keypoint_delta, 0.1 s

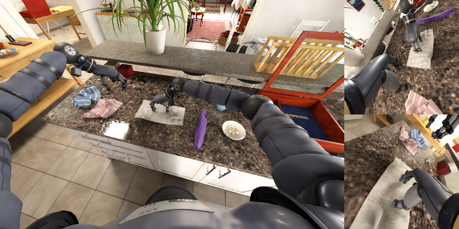R -69 523 445, -1 100 -1, -97 0 23, 60, tips 15 9 124, 24 84 125, 6 84 125, -10 40 66, -21 39 60. L -286 387 475, 2 100 1, -91 2 -42, 44, tips 15 -17 124, 23 -76 125, 6 -77 125, -10 -40 66, -22 -39 59. Base. Head -6 52. Camera 547, 0 78 62, 100 0 0

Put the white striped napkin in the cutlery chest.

R501504500495500501504500499t500500500i500500500m500500500r500500500l500500500 L500500500496500498504500502t500501500i500500500m500501500l500500500 B500500500
